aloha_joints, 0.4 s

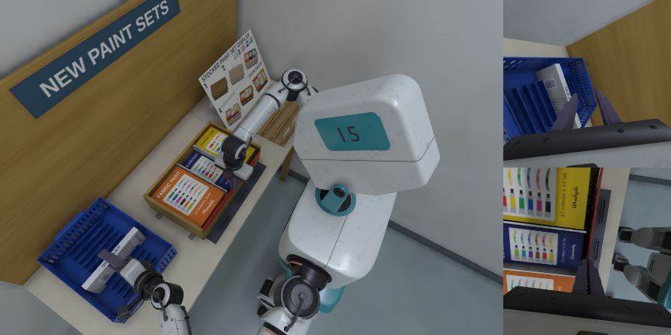R joints 102 22 -102 107 -82 80 -5, 395 -48 101, 0 0 -100, -100 3 0, 3. L joints 96 89 -109 126 16 -40 -22, 559 394 192, 92 3 -40, 40 -16 90, 45. Torso joints 392. Base. Camera 136 373 1057, 21 -47 -85, -87 -49 5
[1.668, 1.546, -1.896, 2.191, 0.283, -0.693, -0.379, 0.35, 1.772, 0.379, -1.781, 1.862, -1.426, 1.393, -0.086, 0.02, 0.392, 0.000, 0.000, 0.000]

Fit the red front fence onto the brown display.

[1.667, 1.546, -1.896, 2.190, 0.282, -0.691, -0.378, 0.35, 1.766, 0.375, -1.780, 1.841, -1.433, 1.389, -0.120, 0.00, 0.392, 0.000, 0.000, 0.000]
